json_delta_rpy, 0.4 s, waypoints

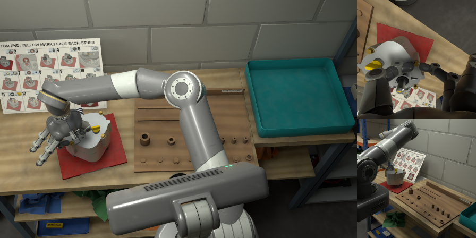R 542 404 167, -1 0 -100, -33 94 1, 11, tips 0 -18 158, 30 125 157, 0 16 160, -30 124 157. Base. Camera -229 240 1441, 52 -15 -84, -21 -98 4

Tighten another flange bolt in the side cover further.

{"arm": {"position": {"x": -0.5, "y": 0.3, "z": -2.2}, "rotation": {"roll": 0.0, "pitch": -0.3, "yaw": 20.2}, "thumb": {"thumb_x": 0.0, "thumb_y": 0.1, "thumb_z": 0.2}, "index": {"index_x": 0.0, "index_y": 0.9, "index_z": -0.3}, "middle": {"middle_x": 0.0, "middle_y": 0.3, "middle_z": 0.2}, "ring": {"ring_x": 0.0, "ring_y": 0.9, "ring_z": -0.4}}, "base": {"forward": 0.0, "left": 0.0, "turn_left": -0.1}}
